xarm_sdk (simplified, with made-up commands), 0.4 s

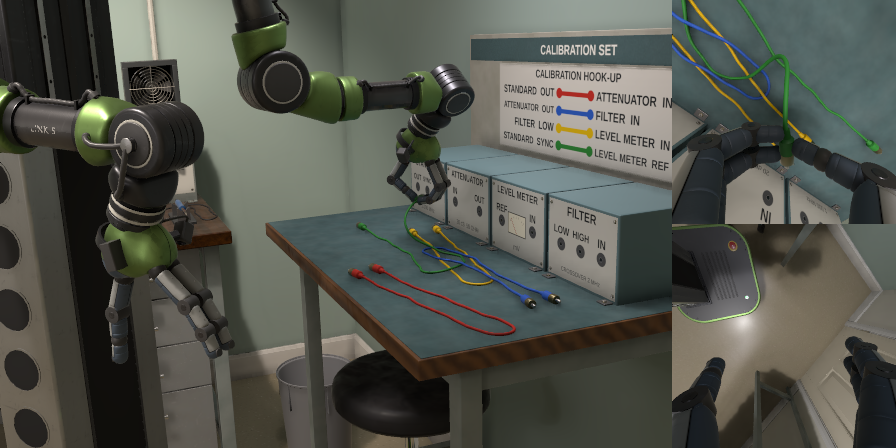R 216 -232 928, 22 -2 -97, 97 -9 23, 126, tips 0 -75 146, 12 74 147, -12 74 147. L 295 535 924, 0 5 -100, -98 21 1, 6, tips 0 15 126, 12 -8 129, -12 -8 130. Base. Camera 707 -903 1257, -37 90 -24, 93 37 -5
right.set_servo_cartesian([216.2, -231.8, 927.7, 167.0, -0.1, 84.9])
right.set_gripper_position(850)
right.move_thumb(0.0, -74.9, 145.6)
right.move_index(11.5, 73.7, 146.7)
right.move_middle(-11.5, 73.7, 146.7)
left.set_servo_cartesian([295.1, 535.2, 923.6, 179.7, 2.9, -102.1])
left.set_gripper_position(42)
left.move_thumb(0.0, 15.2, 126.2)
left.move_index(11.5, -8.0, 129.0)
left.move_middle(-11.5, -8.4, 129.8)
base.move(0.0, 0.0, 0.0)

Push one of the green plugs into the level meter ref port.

right.set_servo_cartesian([216.3, -231.7, 927.6, 166.9, -0.1, 84.9])
right.move_index(11.5, 73.6, 146.7)
right.move_middle(-11.5, 73.6, 146.8)
left.set_servo_cartesian([353.1, 485.7, 923.0, 179.9, 2.2, -124.0])
left.set_gripper_position(0)
left.move_thumb(0.0, 2.1, 118.7)
left.move_index(11.5, 1.4, 123.7)
left.move_middle(-11.5, 3.3, 123.1)
base.move(-0.2, 0.1, 0.0)
